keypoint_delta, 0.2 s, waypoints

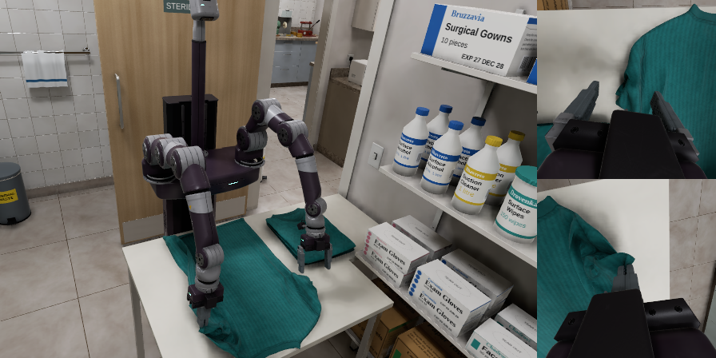R -102 926 761, -5 98 -18, -86 -13 -50, 3. L 262 905 1012, 10 94 -32, -95 0 -30, 94. Base. Camera 1815, 5 48 87, 99 -10 0

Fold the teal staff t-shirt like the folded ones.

R494508496489500495497500499 L500500500
